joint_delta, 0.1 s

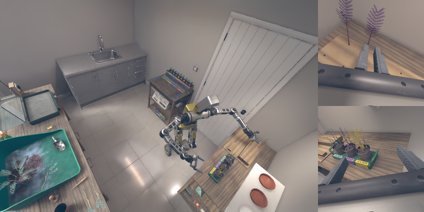R joints 101 66 -114 97 -3 20 -89, 568 -209 187, 61 75 -26, 77 -63 0, 110. L joints 72 84 -88 79 23 -36 -99, 514 685 108, 68 60 -43, 66 -75 0, 13. Torso joints 385. Base. Camera 805 -892 1475, -62 30 -73, 33 94 11

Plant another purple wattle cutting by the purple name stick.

R499500501500501500499500 L540446438388519557493500 B500500500
